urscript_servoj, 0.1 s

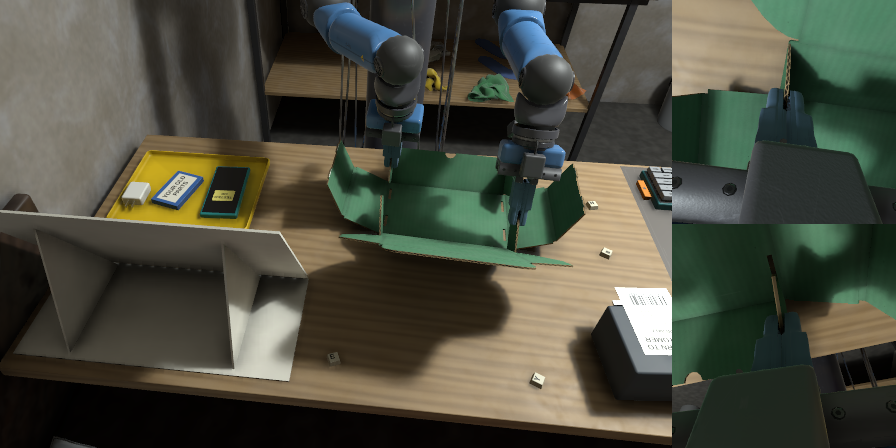R joints -25 9 93 6 -110 36, 414 -36 77, -17 2 -99, -16 -99 1, 3. L joints -5 7 92 1 -76 -5, 571 170 81, 40 -6 -91, -16 -99 -1, 4. Torso joints 758. Base. Camera 1215 -101 683, -71 -4 -70, -5 100 0
servoj([-0.4387, 0.1548, 1.6175, 0.0976, -1.9169, 0.6233]) # right
rq_move(246) # right
servoj([-0.0820, 0.1303, 1.6117, 0.0233, -1.3258, -0.0802]) # left
rq_move(245) # left
set_torso([0.758])
set_base([0.000, 0.000, 0.0000])

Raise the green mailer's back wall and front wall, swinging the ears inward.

servoj([-0.4256, 0.1848, 1.5612, 0.0789, -1.8634, 0.6229]) # right
rq_move(247) # right
servoj([-0.0764, 0.0961, 1.6303, 0.0402, -1.3462, -0.1098]) # left
rq_move(247) # left
